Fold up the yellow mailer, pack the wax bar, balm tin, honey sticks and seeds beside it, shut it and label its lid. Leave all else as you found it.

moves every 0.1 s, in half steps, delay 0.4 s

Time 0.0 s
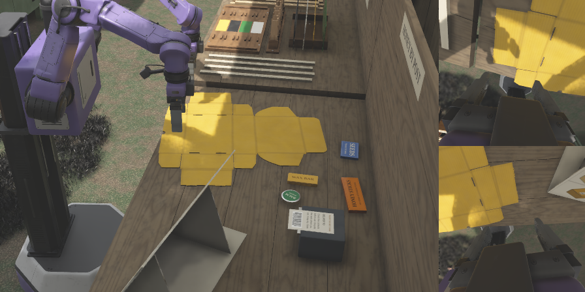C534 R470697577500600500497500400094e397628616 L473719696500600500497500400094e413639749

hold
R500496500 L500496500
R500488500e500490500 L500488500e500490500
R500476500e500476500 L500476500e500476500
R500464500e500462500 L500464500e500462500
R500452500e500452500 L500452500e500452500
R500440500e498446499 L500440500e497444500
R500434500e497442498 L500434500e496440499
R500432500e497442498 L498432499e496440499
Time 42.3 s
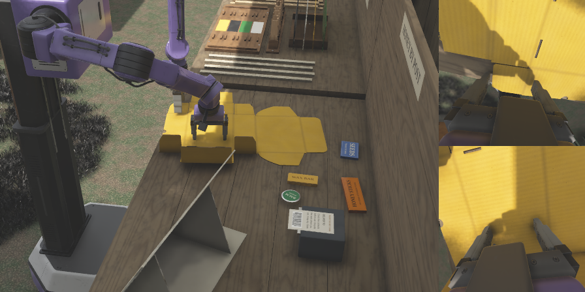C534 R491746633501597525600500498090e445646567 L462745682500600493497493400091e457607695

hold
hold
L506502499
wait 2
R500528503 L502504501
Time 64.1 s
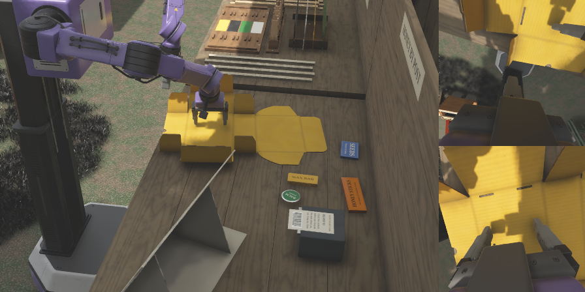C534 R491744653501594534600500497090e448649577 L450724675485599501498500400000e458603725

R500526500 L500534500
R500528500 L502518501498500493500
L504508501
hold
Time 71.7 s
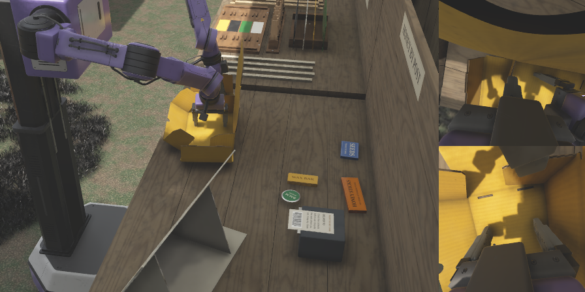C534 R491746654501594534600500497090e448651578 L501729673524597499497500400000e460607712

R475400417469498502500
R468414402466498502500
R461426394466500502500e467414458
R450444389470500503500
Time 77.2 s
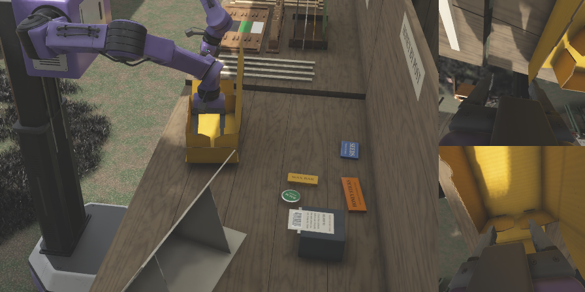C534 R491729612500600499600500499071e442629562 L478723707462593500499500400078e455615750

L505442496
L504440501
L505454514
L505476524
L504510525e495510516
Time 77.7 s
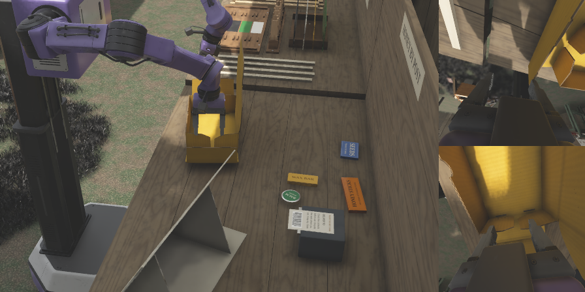C534 R491729612500600499600500499071e442629562 L478720707462593500499500400079e454612750

L505538521e506526512
L503556510
L502560497
L503546492
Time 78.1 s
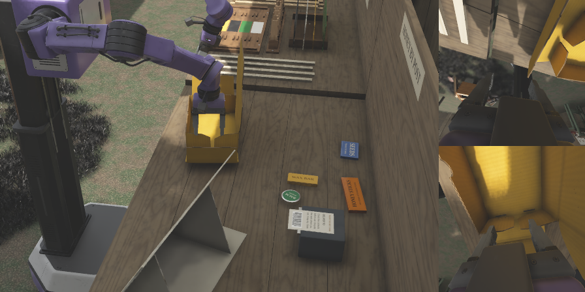C534 R491729612500600499600500499071e442629562 L479713709462593500499500400079e451610752

hold
hold
L501504498
hold
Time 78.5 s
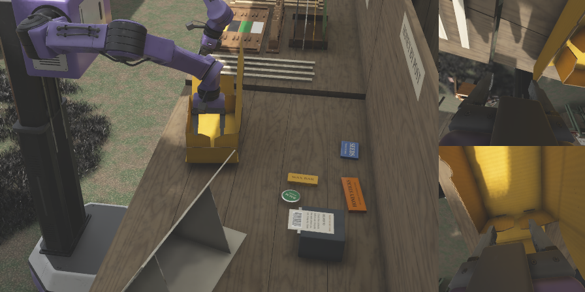C534 R491729612500600499600500499071e442629562 L479721711462592500499500400079e454615752

hold
L504520508500498500500
L506538515
L506548509
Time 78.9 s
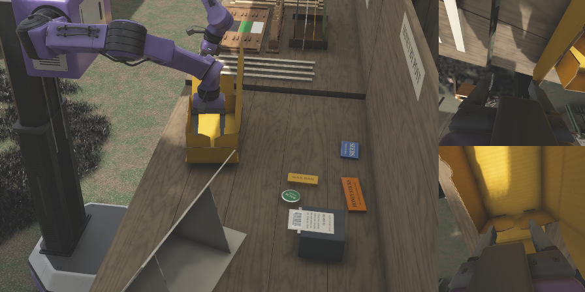C534 R491729612500600499600500499071e442629562 L479723710462593500499500400079e454615751

L505544494500498500500
L504532468
L503514445e522512467
L502488430e517498463
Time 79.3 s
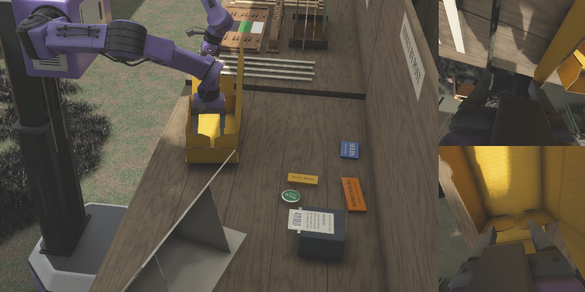C534 R491729612500600499600500499071e442629562 L479726712462593500499500400079e455618751

L502468424e513486462
L500458416e511478458
L502458410e512480450
L502470400e517488440
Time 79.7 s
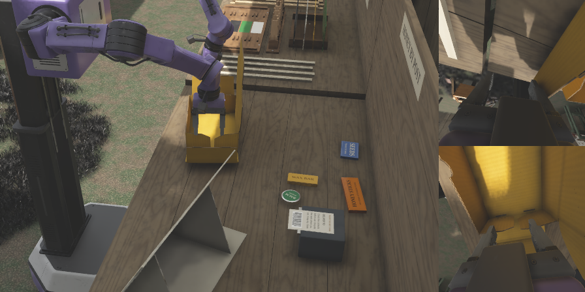C534 R491729612500600499600500499072e442629562 L479731706462593500500500400078e459620747

L501484394e521498431
L502502397e524510428
L501516404e523518432
L501532428494500501500e519532457
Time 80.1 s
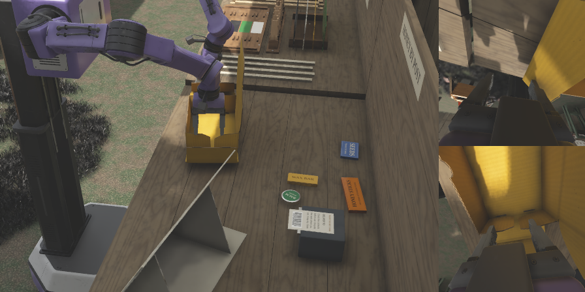C534 R491729612500600499600500499071e442629562 L479725694462593500500500400078e461616739

L502540454489500502500
L501534478
L502522491493500500500
hold
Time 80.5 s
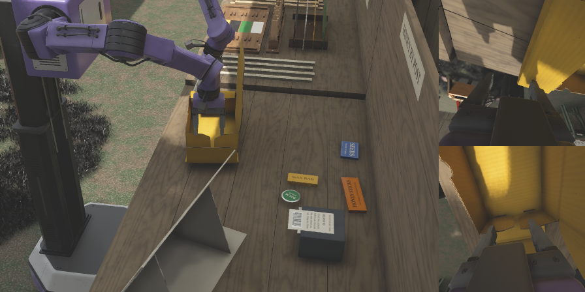C534 R491729612500600499600500499071e442629562 L479725679462593500500500400078e464619728

hold
hold
L503504500
hold
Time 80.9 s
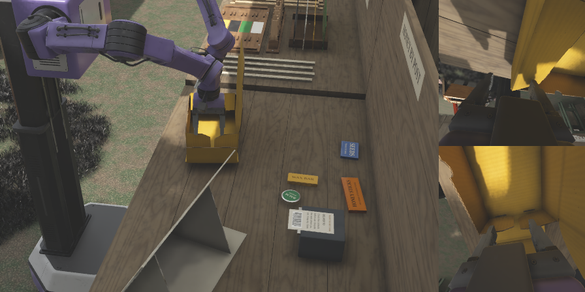C534 R491729612500600499600500499071e442629562 L479729675462592495500495400078e465622728

L504512501497500500500
L506518499494502501496
L507524490494502501500
L504524481494500501496
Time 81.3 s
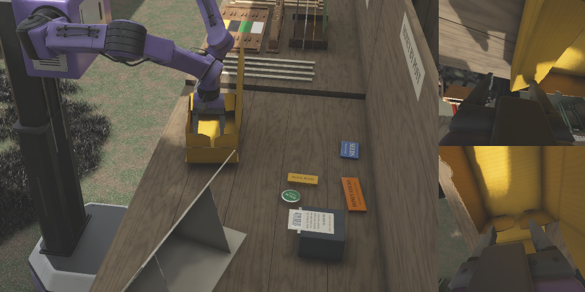C534 R491729612500600499600500499071e442629562 L479729675462592495500495400079e465622729

L504522471497500500500
L503520470500500500496
L502524477
L503528490500500500496
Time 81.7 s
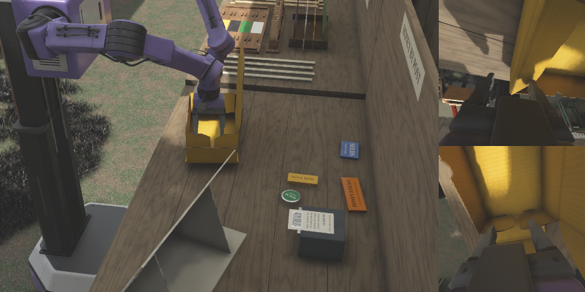C534 R491729612500600499600500499071e442629562 L480732674462592492499491400071e466625729

L502530501503500500500
L502528511504500501496
L502528514508500499500
L502528514510500500496
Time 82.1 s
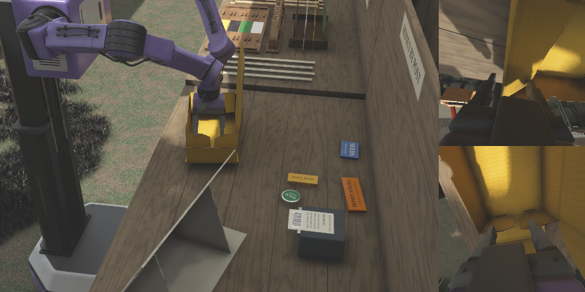C534 R491729612500600499600500499071e442629562 L480735670462592492499491400063e467628725

L502526511510500500500
L503526510510500500496
L502528507509500502500
L504530505507500500496
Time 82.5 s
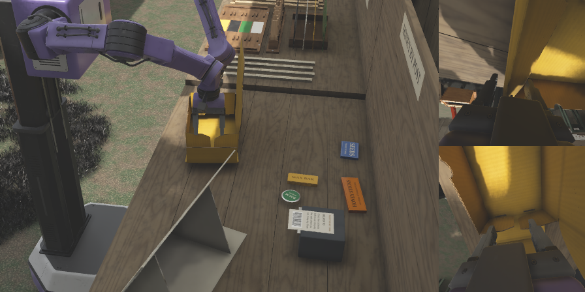C534 R491729612500600499600500499071e442629562 L480739672462592495499494400056e468630724

L500530503
L502530504504500501496
L499534504e504530495
L498534506502500507496
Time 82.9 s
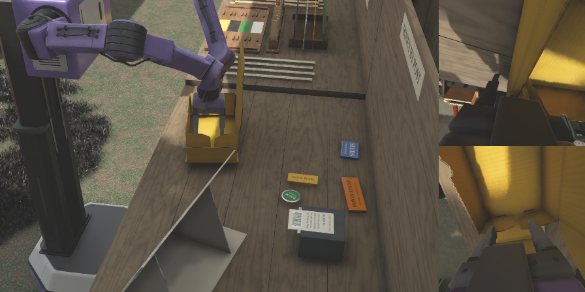C534 R491729612500600499600500499071e442629562 L480743673462592499499498400048e468632721

L496532505501500508500
L495530506502500511496
hold
L494524508500500513496
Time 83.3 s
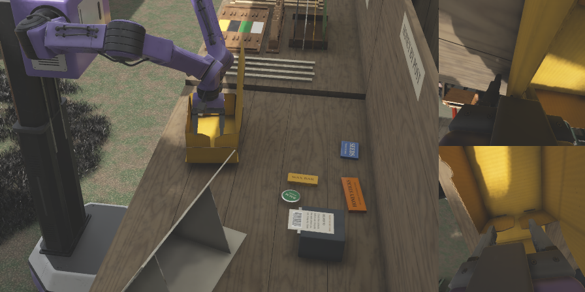C534 R490729612500600499600500499071e442629562 L481745673466594500499500400041e468632720

hold
L494520508500500513496
hold
L493520510503500512496
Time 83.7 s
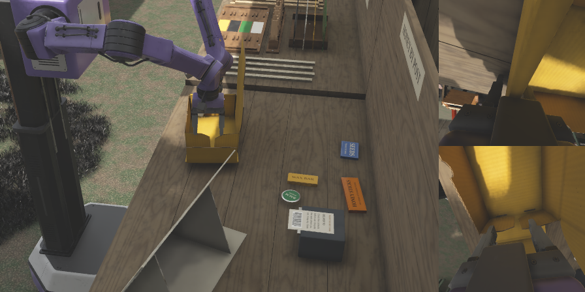C534 R490729612500600500600500499071e442629562 L481746672467594500499500400034e468632720

hold
L493522510505500514496
hold
L494522511505500514496
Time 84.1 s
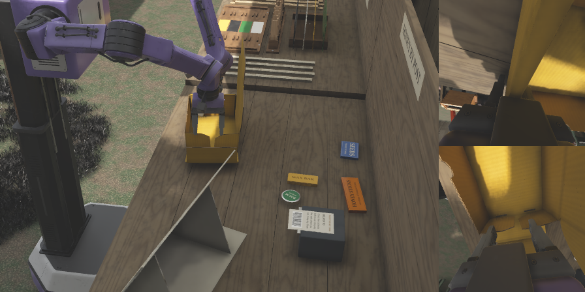C534 R490729612500600500600500499071e442629562 L481746672467595498499498400031e468632720

hold
hold
L493522512505502514496
hold
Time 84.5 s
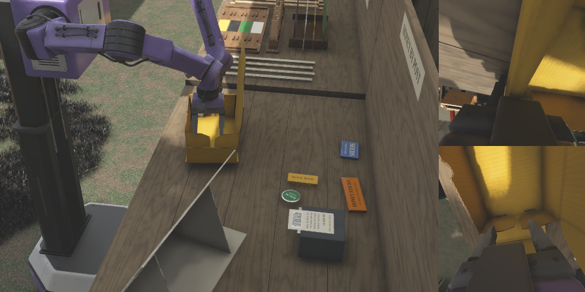C534 R490729612500600500600500499071e442629562 L481746672467594498500498400027e468633720

L493522512505502514494
L493512512
L493498512
L494490511
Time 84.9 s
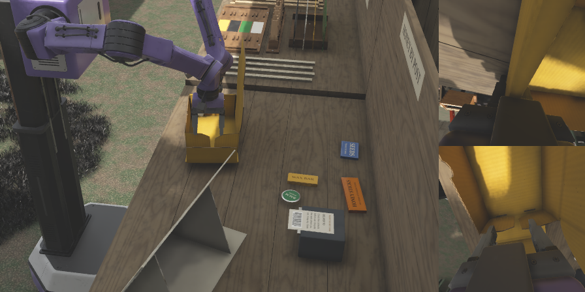C534 R490729612500600500600500499071e442629562 L481746672467594498500498400026e468633720

L494488508503500512494
L496490505
L498494503502498507494
L502496501501500506494
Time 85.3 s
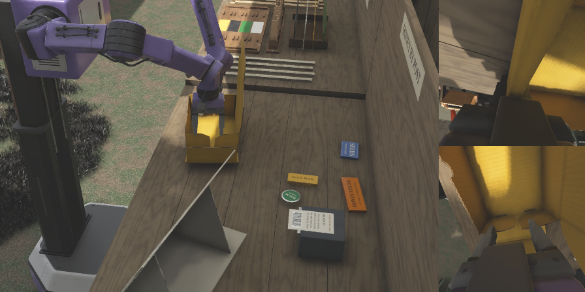C534 R490729612500600499600500499071e442629562 L481745672466594499499499400022e468632720

L501498498500500503500
hold
hold
L503502500
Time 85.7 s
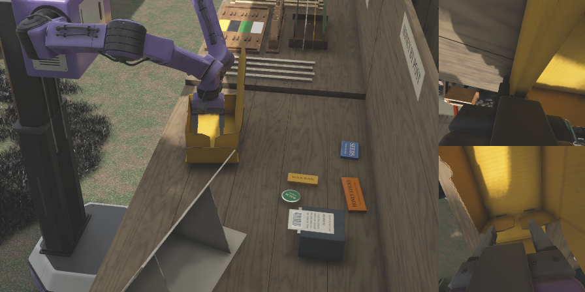C534 R491729612500600499600500499071e442629562 L480744673463593500499500400014e468632720

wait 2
L503510500
L502516497
L501522498
L503526500
L503530500500500503493
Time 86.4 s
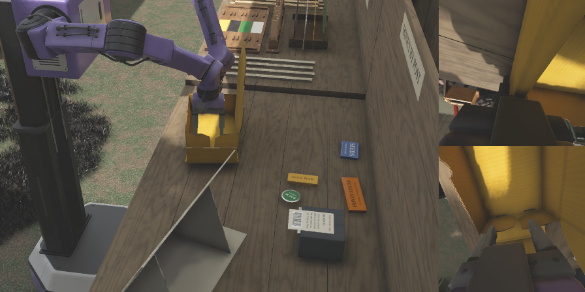C534 R491729612500600499600500499071e442629562 L480744673463593500500500400013e468632720

L502530501500500503493
L500528500501500506493
hold
hold
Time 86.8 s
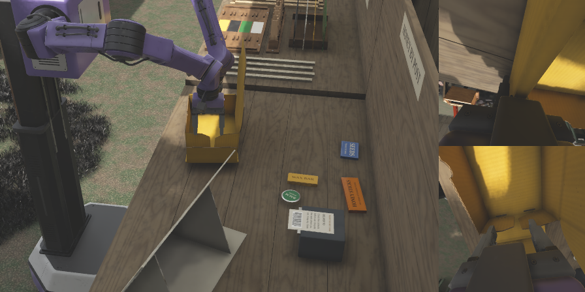C534 R491729612500600499600500499071e442629562 L480745673464593500499500400014e468632720

hold
hold
hold
R495482494500504500500 L500522500
R491446488499510502503 L499520502
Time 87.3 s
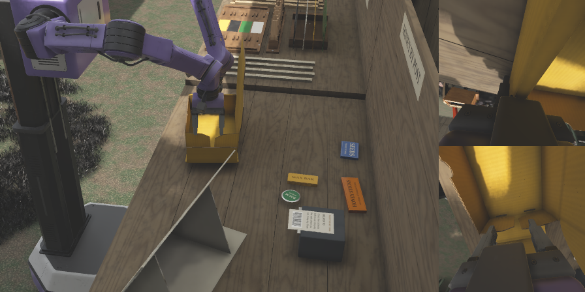C534 R490729612500600499600500499070e442629562 L480745673465594500499500400013e468632719

R489426474496526505500 L499518502
R491428458492542507503e474446481
R489450447489554512500
R491468441488560513500
R491480438488562513500
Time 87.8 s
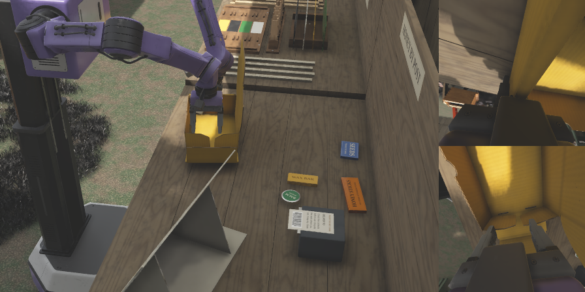C534 R489723611499600499600500494072e440624560 L480745673465594500499500400013e468632720

R491484438488564513500
R491486438488564513500e489482492
R491486438488564513500
R491486438488564513500
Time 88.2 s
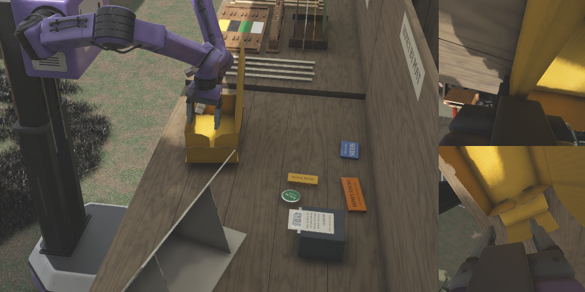C534 R486716602493600494593505464075e437618558 L480745673465594500499500400013e468632720

R491486438488562513504
R491486438489562514500
R492486437489562514500
R492488437488564513500e490492493
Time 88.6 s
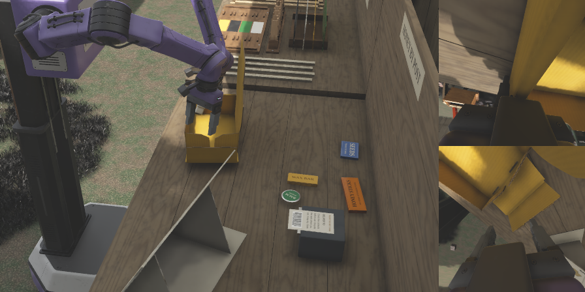C534 R484713592483598492574507434075e435615557 L480745673465594500499500400013e468632720

R492492437486564515500e492498491
R492500434486562515500
R493514432488562513500
R496546435489556512500
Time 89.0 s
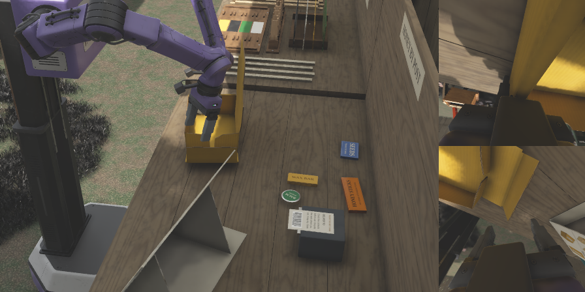C534 R482710583474596493547507412079e433612556 L480745673465594500499500400013e468632720

R497576443490548510500
R500600463494532508500
R500608483e531570505
R502598497e524562505
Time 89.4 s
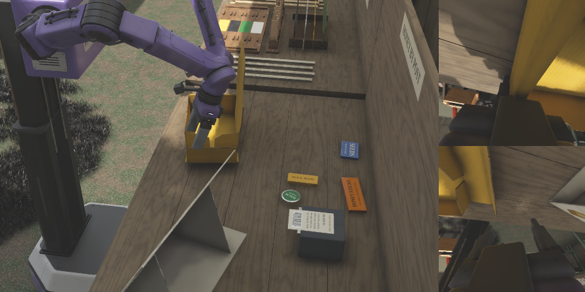C534 R480711572466594497514502401079e433614554 L480745673465594500499500400013e468632720

R503578502
R505550504
hold
hold
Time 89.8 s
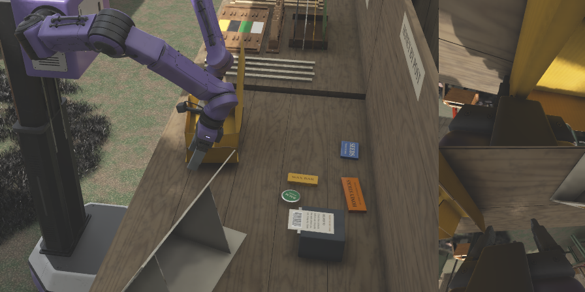C534 R479727568462592500500500400079e437624555 L480745673465594500499500400013e468632720

hold
R506504499
hold
R505506504
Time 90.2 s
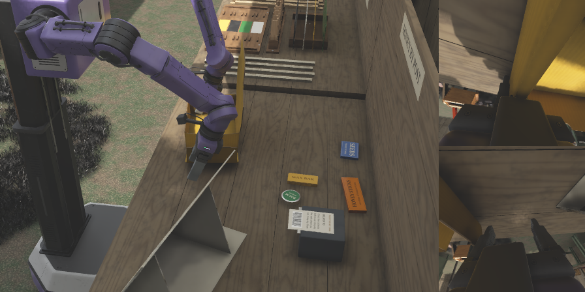C534 R479733568462593500500500400079e439627556 L480745673465594500499500400013e468632720

R503512522
R502518544500502500500
R503516560
R506508566
R506484566
R506462569
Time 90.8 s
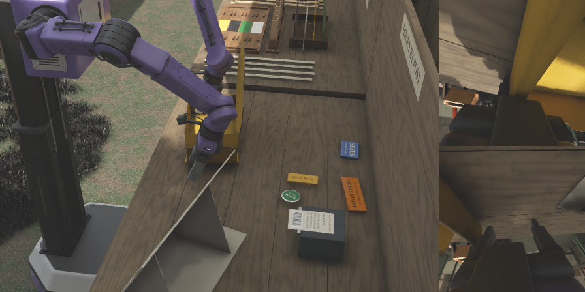C534 R479733570463593500500500400079e439628557 L480745673465594500499500400013e468632720

R504448575e502462524
R504448585e505464531
R505460598e509472539
R506474606e516484549
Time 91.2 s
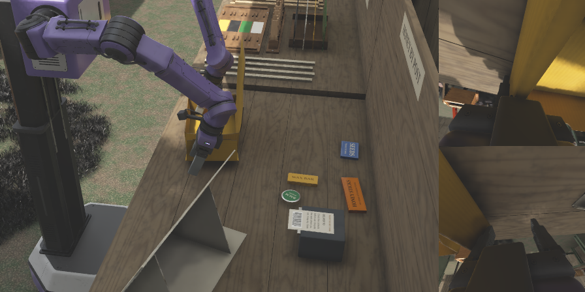C534 R479733580463593500500500400079e441625562 L480745673465594500499500400013e468632720

R505492611e521498555
R506510606e523510557
R505526581504500501500e520524537
R505536551510500500500e514530515
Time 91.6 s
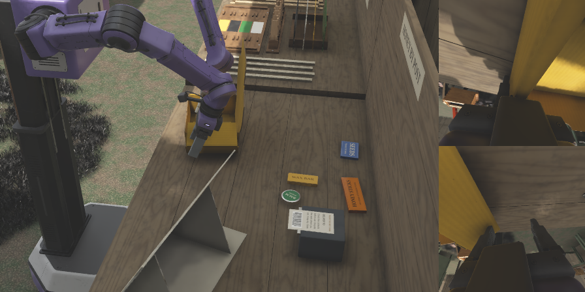C534 R479725593463593500500500400079e442620567 L480745673465594500499500400013e468632720

R505532524510500500500
hold
hold
R504506501502500501500
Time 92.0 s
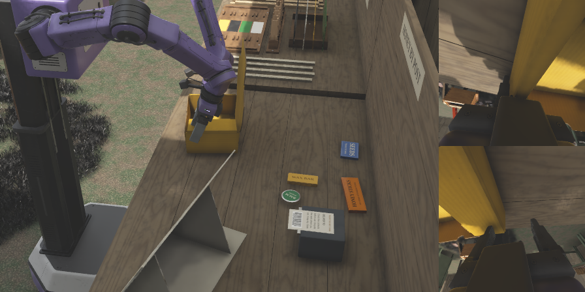C534 R479726608463593501500501400079e446623574 L480745673465594500499500400013e468632720

hold
hold
R506514499504500501495
R504524501507500500500
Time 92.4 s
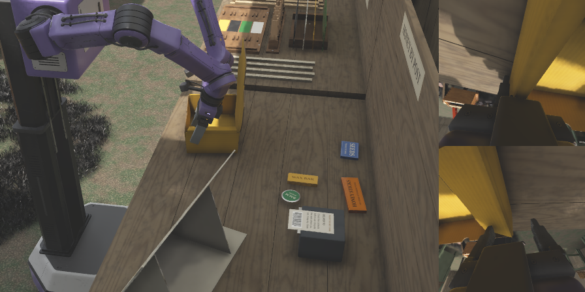C534 R479729610463593504500505400079e446625574 L480745673465594500499500400013e468632720

R504530508507500500494
R505528516
R505524526502500501494
R505522531
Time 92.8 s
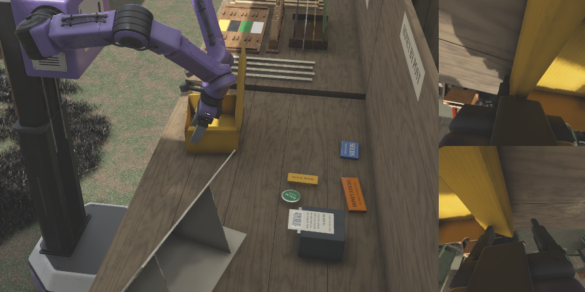C534 R479729611463593506500506400074e446626573 L480745673465594500499500400013e468632720

R505526521499500502494
R504530508
R504534495497500500494
R504532488496500499500
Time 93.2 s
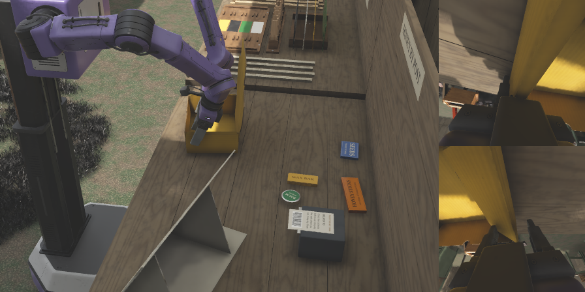C534 R479733613463592508500509400064e447629575 L480745673465594500499500400013e468632720

R505532484492500501494
R505528486490500500500
R504526488490500500494
R504524491490500500500
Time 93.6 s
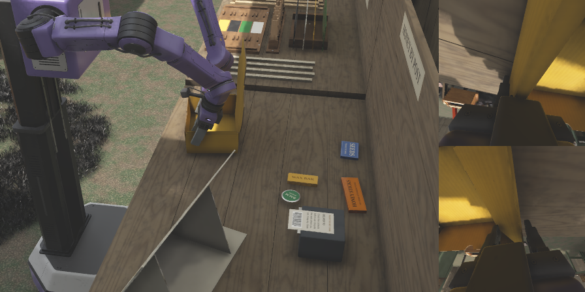C534 R479737615463592508500508400052e448631576 L480745673465594500500500400013e468632720

R504524488492500501494
R504524491492500501500
R504518491494500501494
hold
